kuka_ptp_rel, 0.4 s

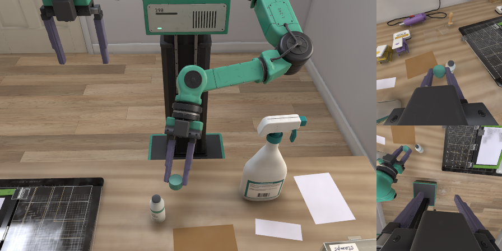R joints 111 56 -83 86 -79 115 -147, 419 -226 357, 0 0 -100, 0 -100 0, 80. L joints 60 23 -88 101 18 -69 75, 561 -36 120, 68 -17 -71, -24 -97 0, 31. Torso joints 726. Camera 999 -20 703, -73 2 -69, 3 100 0

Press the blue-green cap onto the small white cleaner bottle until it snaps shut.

R: PTP_REL {A1 0.00, A2 -0.01, A3 0.01, A4 0.15, A5 0.03, A6 -0.01, A7 0.16}
L: PTP_REL {A1 2.68, A2 -9.90, A3 -1.45, A4 -12.48, A5 2.45, A6 2.90, A7 -0.45}
L: GRIP(18.3)
